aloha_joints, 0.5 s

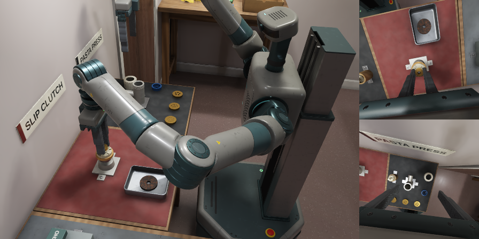R joints 140 5 -121 58 144 -100 44, 613 -38 252, 0 0 -100, 0 -100 0, 128. L joints 118 51 -95 86 107 -107 -148, 611 383 93, 0 0 -100, 9 100 0, 25. Torso joints 447. Base. Camera 330 1034 770, 5 -77 -64, -99 -10 4
[2.056, 0.885, -1.663, 1.507, 1.863, -1.868, -2.585, 0.19, 2.447, 0.092, -2.111, 1.019, 2.505, -1.742, 0.760, 1.00, 0.447, 0.000, 0.000, 0.000]

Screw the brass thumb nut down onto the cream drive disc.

[2.072, 0.884, -1.688, 1.509, 1.874, -1.856, -2.043, 0.29, 2.447, 0.092, -2.111, 1.018, 2.505, -1.743, 0.760, 1.00, 0.447, 0.000, 0.000, 0.000]
